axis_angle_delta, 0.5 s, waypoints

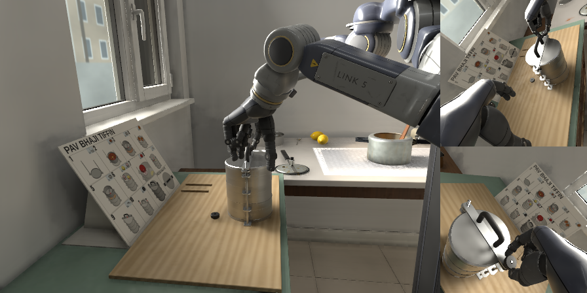R 435 -78 191, 3 1 -100, 91 41 3, 6, tips 5 31 125, 26 59 126, 7 45 70, -10 42 61, -22 41 56. L 401 234 247, 0 0 -100, -71 70 0, 84, tips 15 3 124, 23 -96 125, 7 -97 126, -10 -40 66, -21 -39 60. Base. Camera 354 830 429, 18 -95 -25, -98 -18 -5

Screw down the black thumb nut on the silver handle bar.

right position: 0.0 0.0 0.0; gripper: 0.0; thumb: 1.6 1.1 -0.4; index: -0.9 -0.9 -0.4; middle: 0.0 0.0 0.0; little: 0.0 0.0 0.0
left position: 0.0 0.0 0.0; thumb: 0.0 0.1 0.0; index: 0.0 0.0 0.0; middle: 0.0 0.0 0.0; ring: 0.0 0.0 -0.1; little: 0.0 0.0 0.0
